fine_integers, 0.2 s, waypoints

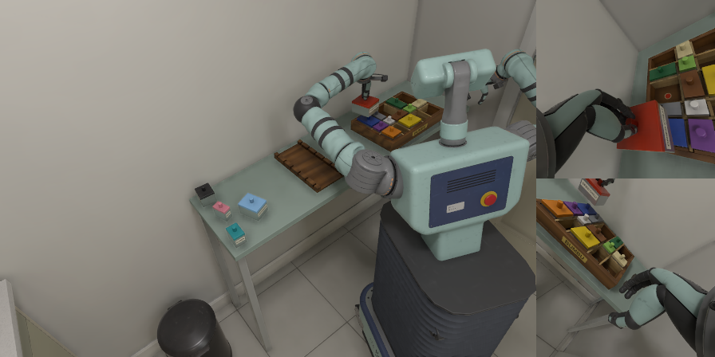R 461 -359 142, 0 0 -100, 92 39 0, 36, tips 13 15 104, 20 64 106, 5 63 106. L 608 20 168, -5 1 -100, -91 41 5, 5, tips 13 -31 104, 21 -50 105, 4 -48 104. Base. Camera -601 577 978, 73 -7 -68, -21 -97 -13
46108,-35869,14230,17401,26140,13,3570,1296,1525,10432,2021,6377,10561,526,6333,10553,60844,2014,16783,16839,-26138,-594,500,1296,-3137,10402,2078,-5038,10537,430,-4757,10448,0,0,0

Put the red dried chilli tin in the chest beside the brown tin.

46102,-35864,14231,17397,26141,22,3559,1310,1574,10427,2020,6388,10485,530,6351,10558,62534,-3087,17113,15965,-26794,-362,0,1322,-4446,9903,1841,-3981,10146,440,-4083,10108,-13,-3,0
